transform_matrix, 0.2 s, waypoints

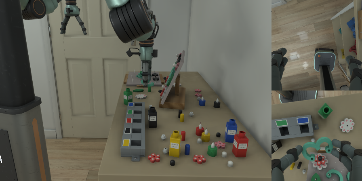R 294 -342 125, 0 0 -100, 97 24 0, 63, tips 0 -40 145, 12 41 146, -12 39 146. L 574 185 289, 0 0 -100, 0 -100 0, 126, tips 0 75 145, 12 -74 147, -12 -74 147. Base. Camera -629 -620 420, 89 31 -33, 33 -94 0
right matrix: -0.239 0.971 0.005 0.294 0.971 0.239 -0.001 -0.342 -0.002 0.005 -1.000 0.125; gripper: 0.063; thumb: 0.000 -0.040 0.145; index: 0.012 0.041 0.146; middle: -0.012 0.039 0.146
left matrix: 1.000 0.000 0.003 0.574 0.000 -1.000 0.004 0.185 0.003 -0.004 -1.000 0.289; gripper: 0.126; thumb: 0.000 0.075 0.145; index: 0.012 -0.074 0.147; middle: -0.012 -0.074 0.147
base: 0.000 0.000 0.000

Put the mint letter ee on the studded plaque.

right matrix: -0.249 0.968 -0.001 0.299 0.968 0.249 -0.003 -0.340 -0.003 -0.001 -1.000 0.125; gripper: 0.048; thumb: 0.000 -0.031 0.145; index: 0.012 0.033 0.146; middle: -0.012 0.032 0.146
left matrix: 1.000 0.000 -0.001 0.580 0.000 -1.000 0.001 0.187 -0.001 -0.001 -1.000 0.286
base: 0.047 0.011 0.059
